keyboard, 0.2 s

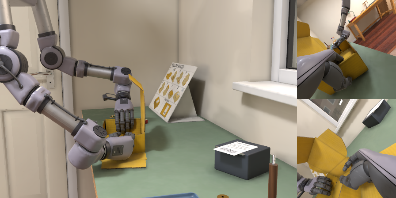R -92 315 1159, -4 3 100, 99 12 3, 5, tips 19 32 124, 22 61 124, 5 43 72, -11 41 65, -27 38 59. L -120 352 1379, 2 97 -24, -7 24 97, 20, tips 15 -33 123, 22 -68 125, 5 -69 125, -13 -70 121, -32 -67 109. Base. Camera 1180, 0 16 99, 100 1 0

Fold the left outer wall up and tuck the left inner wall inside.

R> z8 L> r1 w1 x15 thumb 0 -2 -1 index 0 1 0 middle 0 1 0 ring 0 1 0
